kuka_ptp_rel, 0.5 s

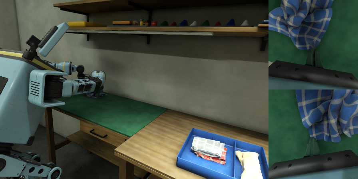R joints 113 2 -73 45 73 -92 -54, 660 -44 13, 1 4 -100, 100 9 1, 0. L joints 125 20 -95 65 92 -83 -37, 652 136 43, 6 -3 -100, -99 -13 -6, 2. Torso joints 322. Base. Camera -477 -1053 513, 84 47 -27, 50 -86 5

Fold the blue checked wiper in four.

R: PTP_REL {A1 -1.30, A2 3.75, A3 0.36, A4 8.50, A5 -0.04, A6 -1.44, A7 4.31}
L: GRIP(1.7)
